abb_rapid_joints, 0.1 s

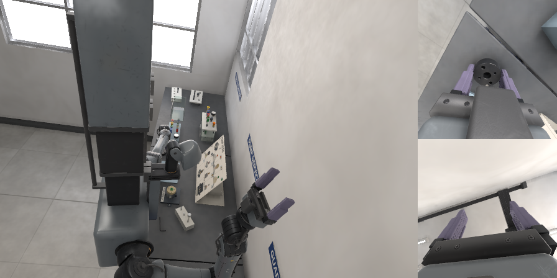R joints 63 0 1 126 -1 -32 -1, 411 -249 899, 38 0 92, 3 100 -2, 94. L joints 20 44 63 42 21 -89 17, 217 848 22, 0 0 -100, 94 33 0, 57. Torso joints 450. Base. Camera 52 -657 1398, 25 75 -62, 97 -18 17
T_ROB_R: MoveAbsJ [63.0,0.2,0.7,125.9,-1.0,-31.6,-1.3], vmax, fine, tool0;
T_ROB_R: g_MoveTo 94.0;
T_ROB_L: MoveAbsJ [19.7,44.2,63.5,41.7,20.9,-89.2,17.4], vmax, fine, tool0;
T_ROB_L: g_MoveTo 57.3;
Set_torso [449.7];
Set_base [0.0,0.0,0.0];

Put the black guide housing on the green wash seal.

T_ROB_L: MoveAbsJ [19.6,44.1,63.3,42.4,21.0,-89.8,17.3], vmax, fine, tool0;
T_ROB_L: g_MoveTo 47.3;
Set_base [-0.1,0.1,0.0];
